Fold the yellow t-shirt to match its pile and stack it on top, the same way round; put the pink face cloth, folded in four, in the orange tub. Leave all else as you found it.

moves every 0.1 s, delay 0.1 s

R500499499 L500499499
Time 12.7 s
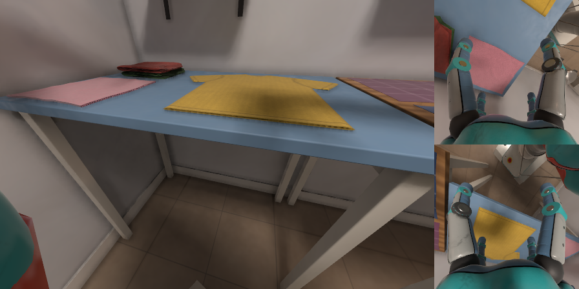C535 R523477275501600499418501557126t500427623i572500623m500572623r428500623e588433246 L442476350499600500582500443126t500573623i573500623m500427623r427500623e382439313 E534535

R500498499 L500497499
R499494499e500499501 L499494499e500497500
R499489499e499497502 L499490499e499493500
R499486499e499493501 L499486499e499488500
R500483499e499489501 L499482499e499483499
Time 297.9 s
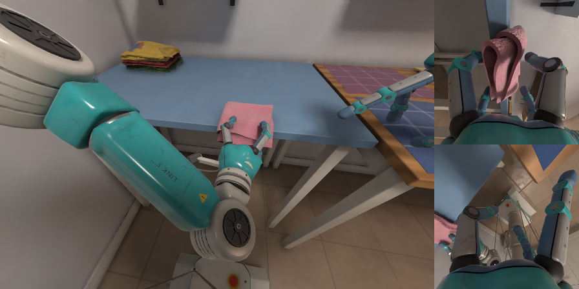C547 R570537292500600500483500402041t500473623i592500612m500527623r404500608e630480252 L514559315528505596433429523080t500547623i547500623m500453623r453500623e446516292 E509546

hold
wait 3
Lt500496500i495500500m500505500r505500500
hold
L500498500t500495500i495500500m500505500r505500500
Lt500495500i495500500m500505500r505500500
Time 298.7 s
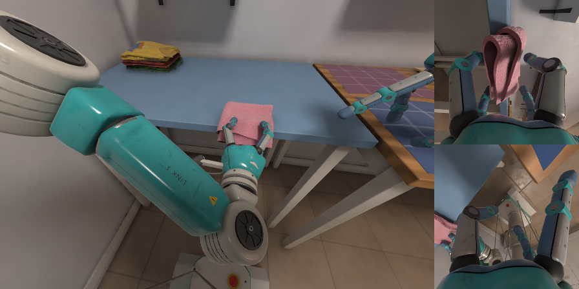C547 R570537292500600500483500402041t500473623i592500612m500527623r404500608e630480252 L514559315524505597432429521075t500544624i544500623m500456623r456500623e448517291 E509546

Lt500495500i495500500m500505500r505500500
Lt500495500i495500500m500505500r505500500
Lt500494500i495500500m500505500r505500500
Lt500494500i495500500m500505500r505500500
Lt500494500i495500500m500505500r505500500
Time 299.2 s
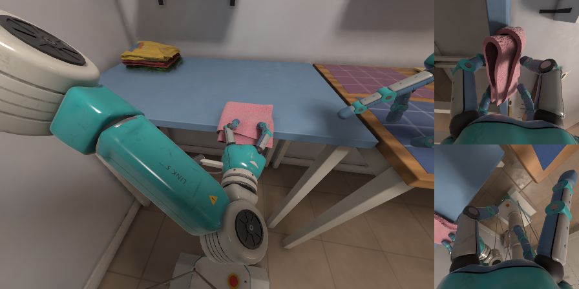C547 R570537292500600500483500402041t500473623i592500612m500527623r404500608e630480252 L515559315524505597432429521061t500537624i538500623m500462623r463500623e447516291 E509546

Lt500494500i495500500m500505500r505500500
Lt500494500i495500500m500505500r505500500
Lt500494500i495500500m500505500r505500500
Lt500494500i495500500m500505500r505500500
Lt500494500i495500500m500505500r505500500
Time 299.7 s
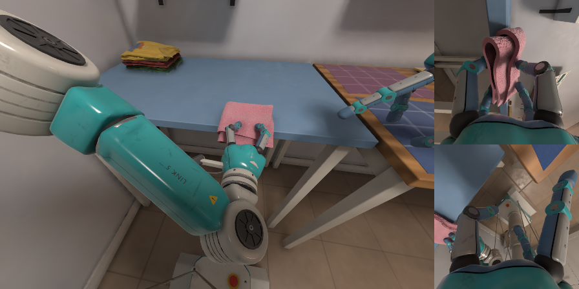C547 R570537292500600500483500402041t500473623i592500612m500527623r404500608e630480252 L514559315524505597432429521045t500528624i531500623m500469623r469500623e447516291 E509546

Lt500494500i495500500m500505500r505500500
Lt500494499i495500500m500505500r505500500
Lt500493499i495500500m500505500r506500500
Lt500494499i495500500m500505500r506500500
Lt500494500i495500500m500505500r506500500
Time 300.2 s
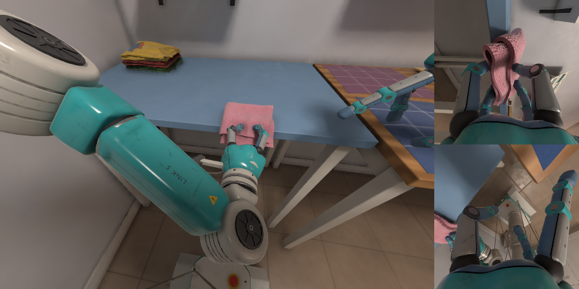C547 R570537292500600500483500402041t500473623i592500612m500527623r404500608e630480252 L514559315524505597432429521029t500519623i524500623m500477623r476500624e447516291 E509546

Lt500494500i495500500m500505500r506500500
Lt500494500i494500500m500505500r507500500
Lt500493499i494500500m500506500r508500499
Lt500492499i493500500m500506500r508500499
Lt500497498i492500499m500507499r509500498
Li491500498m500508499r510500498
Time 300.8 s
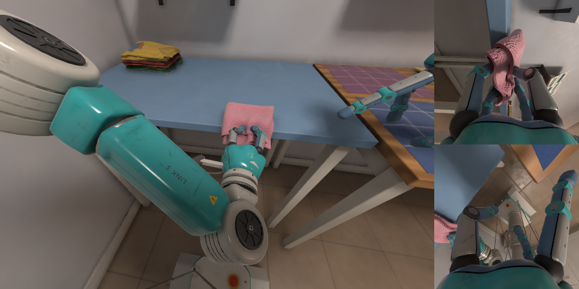C547 R570537292500600500483500402041t500473623i592500612m500527623r404500608e630480252 L515559315524505597432429521019t500515625i519500625m500483625r482500625e448516291 E509546

Li495500498m500508499r505500498
Lm500506499
Lt500488494i482500491m500516491r519500490
Lt500479488i469500481m500528481r531500480
Lt500473482i462500471m500535471r539500470
Lt500475483i464500473m500533474r536500472
L499499500r535500473
Li466500474
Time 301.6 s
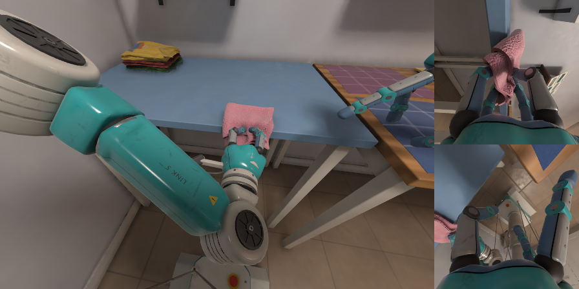C547 R570537292500600500483500402041t500473623i592500612m500527623r404500608e630480252 L514559315524505597432430521010t500512623i514500623m500488622r487500623e447516291 E509546

L500498500
hold
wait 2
L500498501
hold
hold
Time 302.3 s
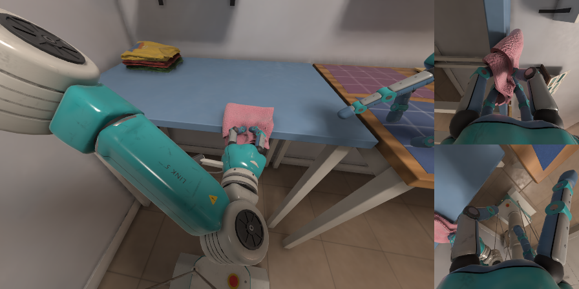C547 R570537292500600500483500402041t500473623i592500612m500527623r404500608e630480252 L515559315524505597432429521010t500512623i514500623m500488622r487500623e447516291 E509546

L500498500
hold
Lr534500474
L500498500
hold
L500498500
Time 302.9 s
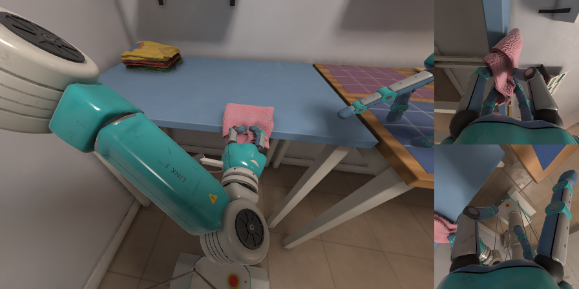C547 R570537292500600500483500402041t500473623i592500612m500527623r404500608e630480252 L515558315524505597432429521010t500511623i514500623m500488622r487500623e447516291 E509546

L500498500
hold
L500498500
hold
L500498500
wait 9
L499495500
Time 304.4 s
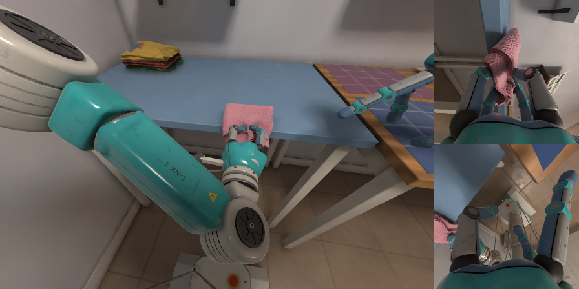C547 R570537292500600500483500402041t500473623i592500612m500527623r404500608e630480252 L515558315524505597432429521010t500511623i514500623m500488622r487500623e447516292 E509546

L499490500
L499485501499501501500
L499482502
L499481503499501500500e497486512
L500481504499502500500
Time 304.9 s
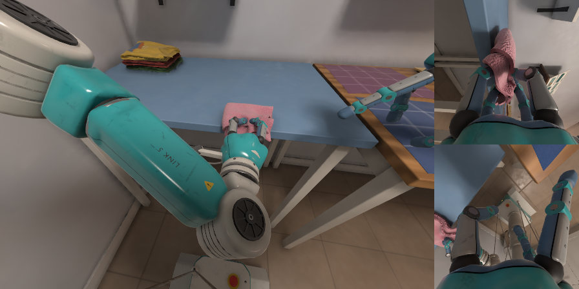C547 R570537292500600500483500402041t500473623i592500612m500527623r404500608e630480252 L514552315525507597433429522010t500511623i514500623m500488622r487500623e446512295 E509546

L499481507498502501500
L499482509
L499483510499501500500
L499484510499502500500
L498484511498502500500
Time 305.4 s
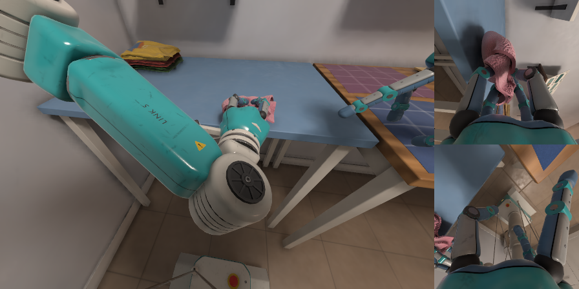C547 R570536292500600500483500402041t500473623i592500612m500527623r404500608e630480252 L514542320528510595434429526010t500511622i514500623m500488622r487500623e442503302 E509546

L497486512
L497486513499501501500t500477484
L497488513498501501500
L497490511
L497493508
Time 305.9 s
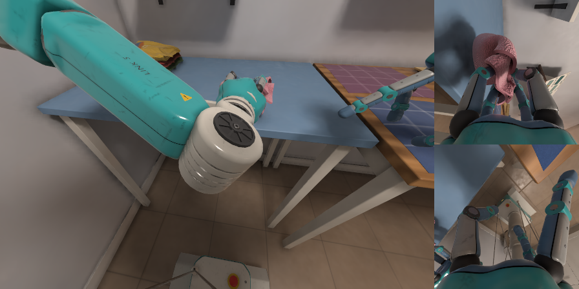C547 R570536292500600500483500402041t500473623i592500612m500527623r404500608e630480252 L512535327530513594436430530010t500511622i514500623m500488622r487500623e437496306 E509546

L499496503
hold
hold
hold
hold
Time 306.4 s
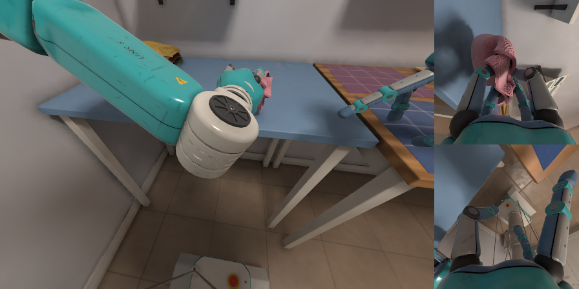C547 R570536292500600500483500402041t500473623i592500612m500527623r404500608e630480252 L512534329530513594436430531010t500511622i514500623m500488622r487500623e436496306 E509546

hold
L498495504499501500500
L496490509
L493484514
L492480517499501501500e487479508
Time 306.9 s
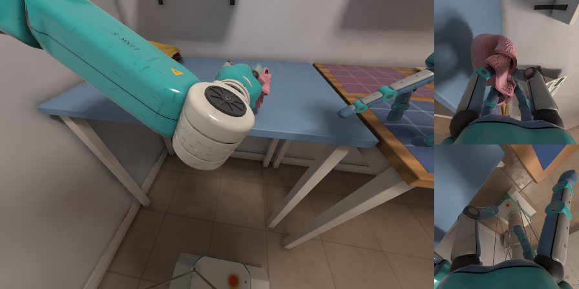C547 R570536292500600500483500402041t500473623i592500612m500527623r404500608e630480252 L511533331531514594436430532010t500511622i514500623m500488622r487500623e435494307 E509546

L489474522e482473509
L487469525499502500500e477470508
L485467525498502500500
L484466522
L484465520499501501500
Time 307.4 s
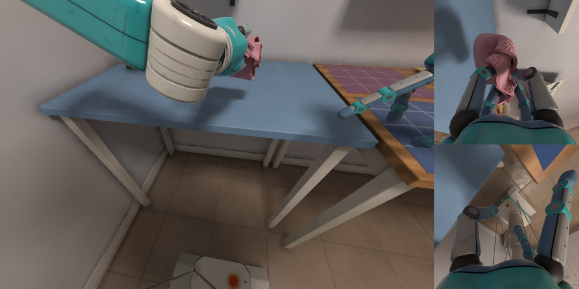C547 R570537292500600500483500402041t500473623i592500612m500527623r404500608e630480252 L505520344533517593437430535010t500511622i514500623m500488623r487500623e424480311 E509546

L484464518498500501500
L483462516e477468499
L482462515499499500500e479468497
L482462515498499500500
L482460514
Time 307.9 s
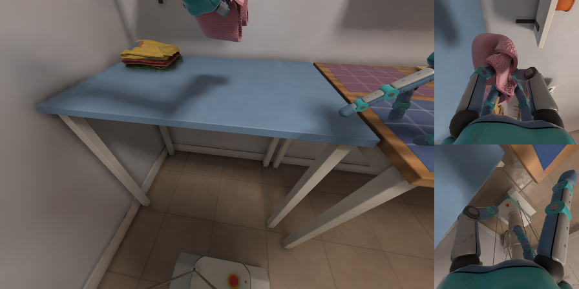C547 R570535292500600500483500402041t500473623i592500612m500527623r404500608e630479252 L496499354532520593438431536010t500511622i514500624m500488623r487500623e411462311 E509546

L481461513498499501500
L481461512
L482461512499500501500
L481460511498499501500e482472487
L481460511e483472486
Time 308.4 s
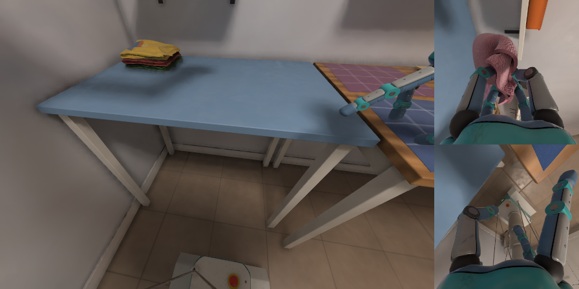C547 R570535292500600500483500402041t500473623i592500612m500527623r404500608e630479252 L485477363531523592438431538010t500511622i514500624m500488623r487500623e398445304 E509546

L482460510498499500500
L481461510497499501500
L481460510497498501500
L482460510497498501500
L482460509497499501500
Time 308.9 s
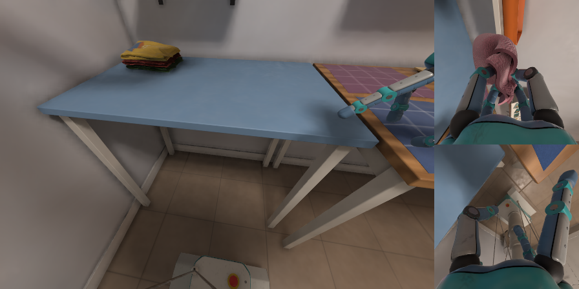C547 R570536292500600500483500401041t500473623i592500612m500527623r404500608e630480252 L476459368528527592438432539010t500511622i514500624m500488623r487500623e392436298 E509546

L482460509497499501500
L482461508497498501500
L485466506
L487472505498499500500
L490479503498499500500
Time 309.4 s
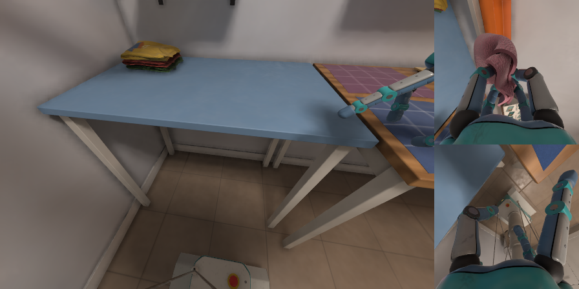C547 R570536292500600500483500402041t500473623i592500612m500527623r404500608e630480252 L466437374525533591438433541009t500511622i514500624m500488623r487500623e388427291 E509546

L493484502e501491495
L497491500e501494497
L499496499
hold
hold
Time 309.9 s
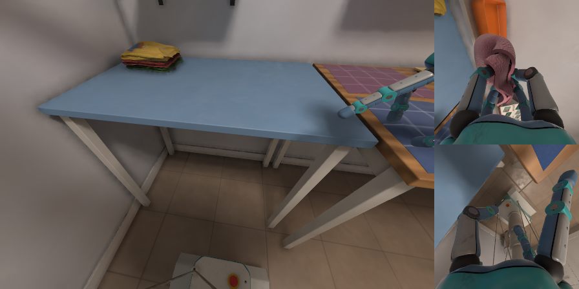C547 R570536292500600500483500402041t500473623i592500612m500527623r404500608e630480252 L463432375525534591438434542009t500511622i515500624m500488623r487500623e388425290 E509546

hold
E500497
E504481
E510452
L500498499499500500500 E517419
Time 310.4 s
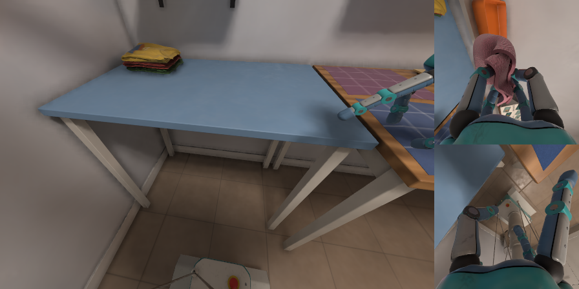C545 R570537292500600500482500402041t500473623i592500612m500527623r404500608e630480252 L464433375525534591438434542009t500511622i515500624m500488623r487500623e388425290 E509545

E523394
E525385
E523393
E517419
hold
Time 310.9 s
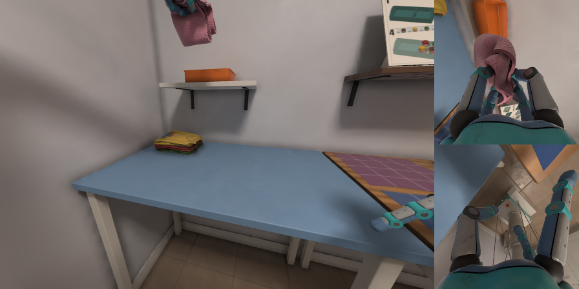C513 R577549280500600500471500404041t500473623i592500612m500527623r404500608e631492233 L481445375536535587444434549009t500511622i515500624m500488623r487500623e397437300 E516512

hold
hold
hold
hold
hold
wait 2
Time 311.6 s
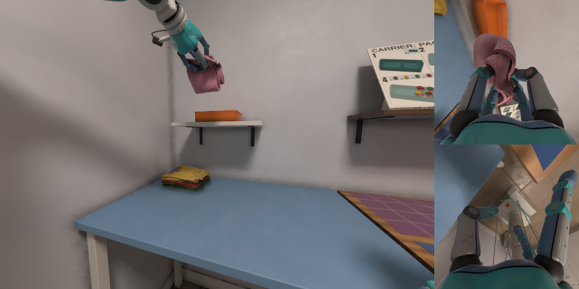C506 R578551279500600500469500405041t500473623i592500612m500527623r404500608e632495230 L485447376537535586445434551009t500511622i515500624m500488623r487500623e398440303 E517506

B502500500
B511500500
B525500500
B538500500
B548500500
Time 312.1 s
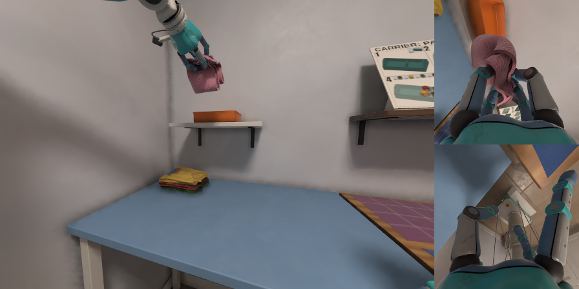C506 R578551279500600500469500405041t500473623i592500612m500527623r404500608e632495231 L485447376537534586445434551009t500511622i515500624m500488623r487500623e398440303 E517506

B555500500
B558500500
B557500500
B551500500
B542500500
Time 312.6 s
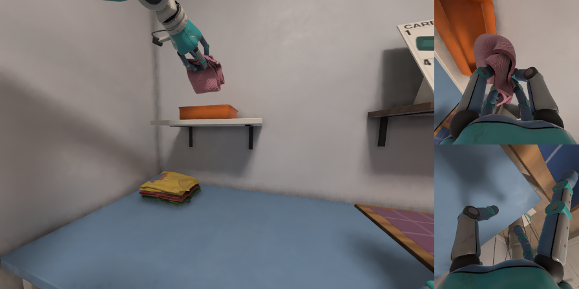C507 R578552278500600500469500405041t500473623i592500612m500527623r404500608e631495229 L485448376537535586445434551009t500511622i515500624m500488623r487500623e398439302 E517506

B529500500
B515500500
hold
hold
hold
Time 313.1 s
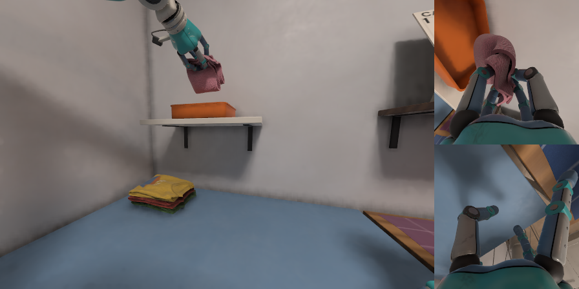C506 R578551278500600500469500405041t500473623i592500612m500527623r404500608e632495230 L485447376538534586445434551009t500511622i515500624m500488623r487500623e398440303 E517506

hold
hold
hold
hold
hold
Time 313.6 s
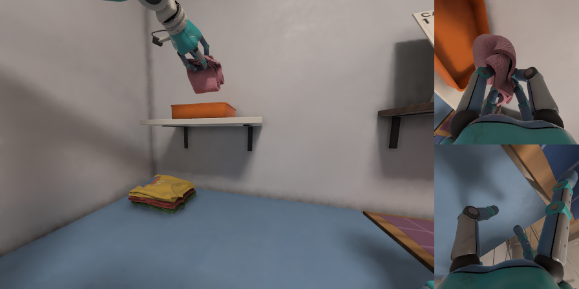C506 R578551279500600500469500405041t500473623i592500612m500527623r404500608e632495230 L485447376537535586445434551009t500511622i515500624m500488623r487500623e398440303 E517506

hold
L500498502499500500500
L500498507498499501500
L501500512496499502500
L503501516495499502500
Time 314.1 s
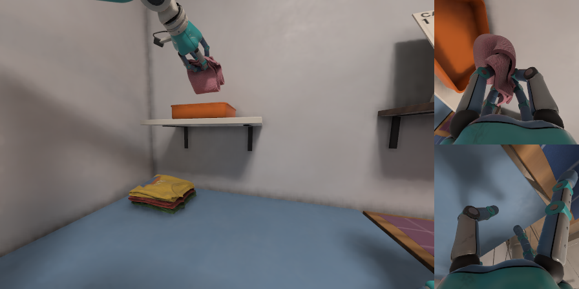C506 R578551279500600500469500405041t500473623i592500612m500527623r404500608e632495230 L485448379536538585445435552009t500511622i515500624m500488623r487500623e401439304 E517506

L502501517495499502500
L502502517494499502500
L502503517494498502500
L503504517495498503500
L503505516494499503500
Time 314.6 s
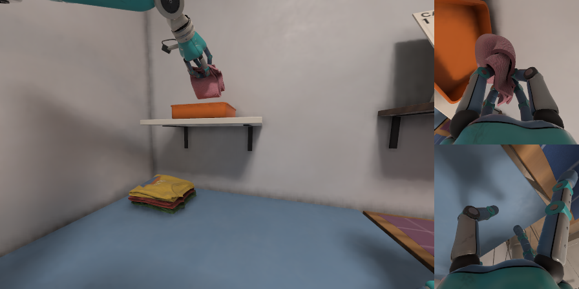C506 R578551279500600500469500405041t500473623i592500612m500527623r404500608e632495230 L486450389532548582447438557009t500510622i515500624m500488623r487500623e409440307 E517506

L503505515494499502500
L503507514494499502500
L503510514494499502500
L503511513494499502500
L502512511494499502500
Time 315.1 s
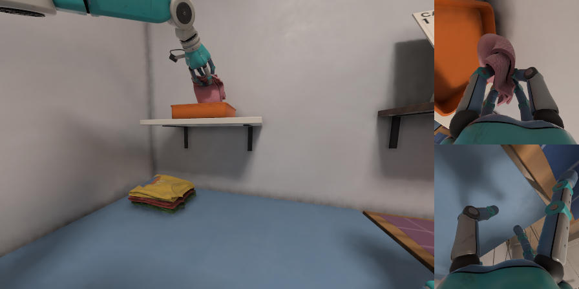C506 R578551279500600500469500405041t500473623i592500612m500527623r404500608e632495230 L488456397529559576448443564009t500510622i515500624m500488623r488500623e420443311 E517506

L502513508494499503500
L501513506494500503500
L501514504494500502500
L501514503495500501500
L500512501496500501500
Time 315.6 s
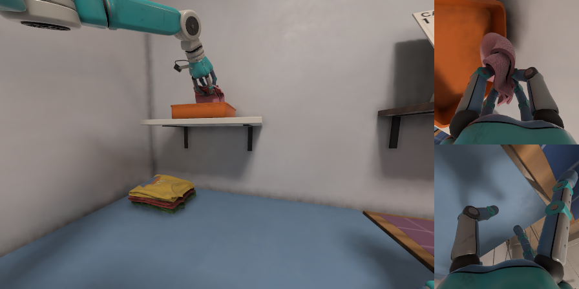C506 R578551279500600500469500405041t500473623i592500612m500527623r404500608e631495230 L489464401526567570450448569009t500510622i515500624m500488623r488500622e426446313 E517506

L500508499
L500503499499500501500
hold
hold
hold
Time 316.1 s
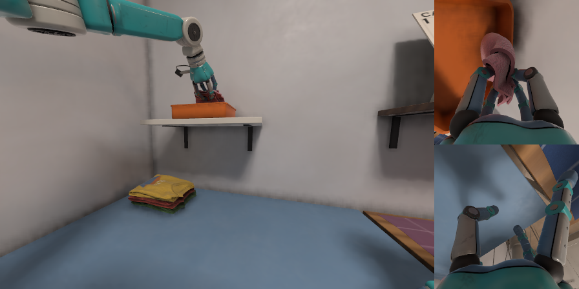C506 R578551279500600500469500405041t500473623i592500612m500527623r404500608e632495230 L489467401525569568451449571009t500510622i515500624m500488623r488500622e428448314 E517506

hold
hold
L499497498
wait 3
L499501497499500500500
L499504495498500500500e498497499
L498506493497500501500
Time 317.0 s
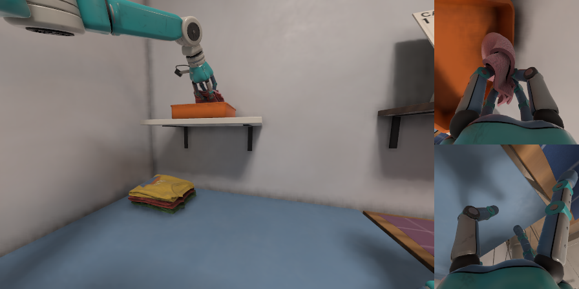C506 R578551279500600500469500405041t500473623i592500612m500527623r404500608e632495230 L489468400525570567451450571009t500510622i515500624m500488623r488500622e427447313 E517506

L498507492497500501500
L497508491496499501500
L496508491496499501500
L497507490497500501500
L497507489497500502500
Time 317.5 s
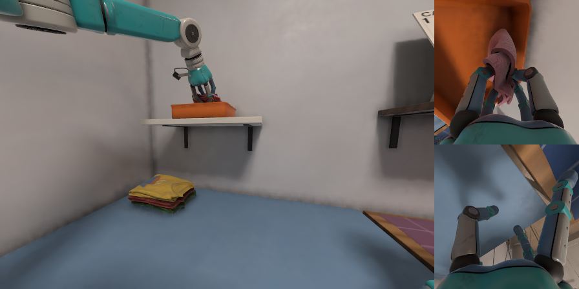C506 R578551279500600500469500405041t500473623i592500612m500527623r404500608e631495230 L487473396523575563451453574009t500510622i515500624m500488623r488500622e423447313 E517506

L497507489496500502500
L497506490496500501500t500478485
L497505492496500501500
L498504494497500501500
L499502496
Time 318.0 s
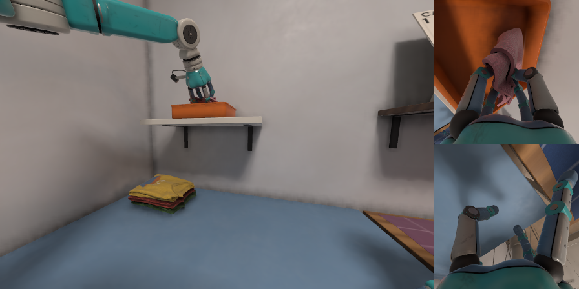C506 R578551279500600500469500405041t500473623i592500612m500527623r404500608e632495230 L486477391521579558453457577009t500510622i515500624m500488623r488500622e421447313 E517506

hold
hold
hold
L499502497499500500500
L499506496498501501500
L498507495497501501500
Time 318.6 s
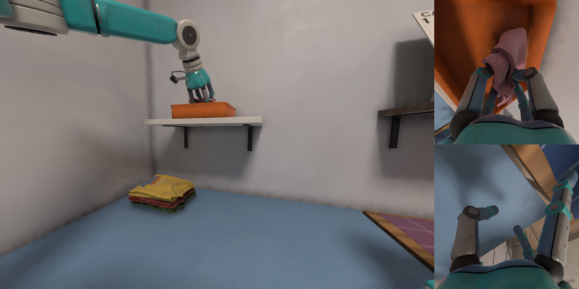C506 R578551279500600500469500405041t500473623i592500612m500527623r404500608e632495230 L485479390521580557453457577009t500510622i515500624m500488623r488500622e420448313 E517506

L499506495
L499503497
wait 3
Lt500481488i469500477m500528479r529500479
Lt500495495i485500489m500512491r513500491
Lt500512501i506500498m500492499r492500500
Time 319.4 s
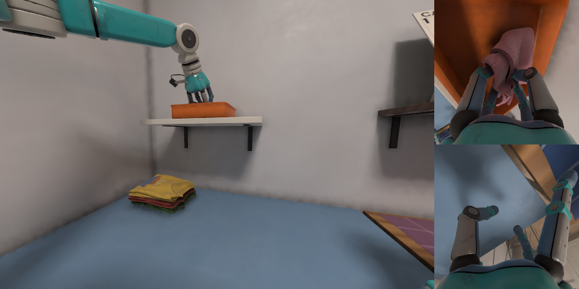C506 R578551279500600500469500405041t500473623i592500612m500527623r404500608e632495230 L485481389521581555454459578010t500511622i515500624m500487623r487500622e419449313 E517506

Lt500518501i513500499m500485500r484500501
Lt500519502i513500499m500484500r483500501
Lt500515501i512500500m500485501r485500501
Lt500504500i505500500m500494500r494500500
Lt500499500i501500500m500499500r499500500
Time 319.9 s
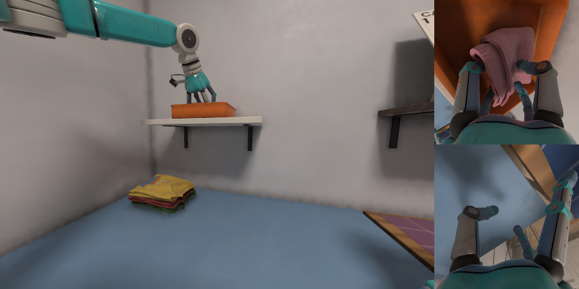C506 R578551279500600500469500405041t500473623i592500612m500527623r404500608e632495230 L485481389521581555454459578049t500532623i530500623m500469623r469500623e419449313 E517506

Lt500497500m500502500r503500500
Lt500498500
Li499500500
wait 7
L499496496
L498494494
L497489492500499501500
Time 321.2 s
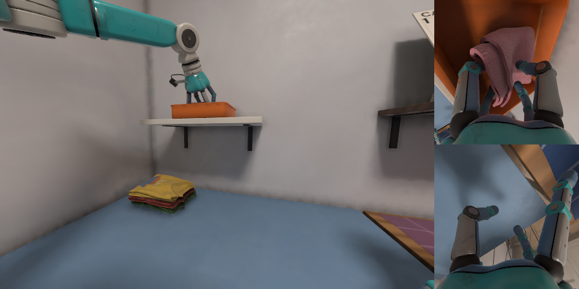C506 R578551279500600500469500405041t500473623i592500612m500527623r404500608e631495230 L485481389521581555454459578044t500529623i529500623m500471623r472500623e418448313 E517506

L497486491
L497485491499500501500
L497484492498500501500
L497483494497500501500
L498483494497500501500
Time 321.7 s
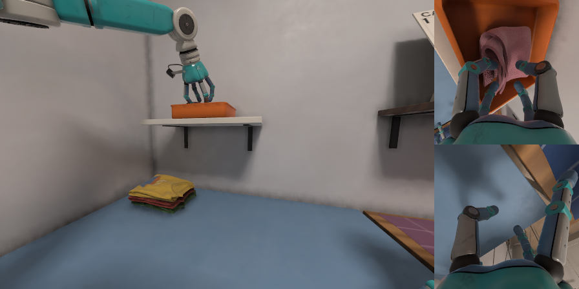C506 R578551279500600500469500405041t500473623i592500612m500527623r404500608e632495230 L483474385519582553454459579044t500529623i529500623m500471623r472500623e418444311 E517506

L499483495498500500500
L499483496498500501500
L499483497498500501500e508491497
L500483497498500501500e509491496
L499482497498500501500
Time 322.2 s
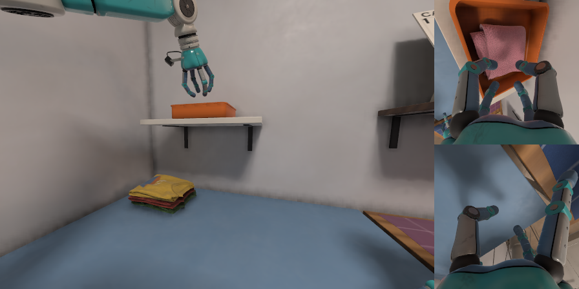C506 R578551279500600500469500405041t500473623i592500612m500527623r404500608e632495230 L483466383518585550454462581044t500529623i529500623m500471623r472500623e421441310 E517506

L499483497498500501500
L500486498
L500490499499500500500
L500494499
hold
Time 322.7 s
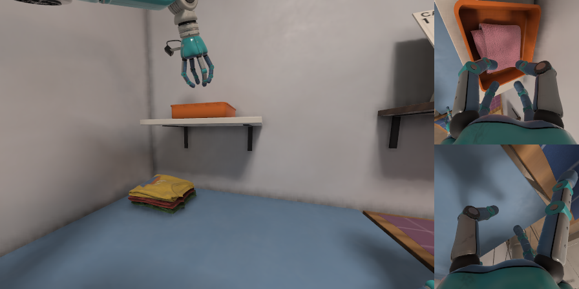C506 R578551279500600500469500405041t500473623i592500612m500527623r404500608e632495230 L483459382517587547455465582044t500529623i529500623m500471623r472500623e426438309 E517506

L499498499
hold
L499498498
L499498494
L499498489502500499500
L498499483503501499500
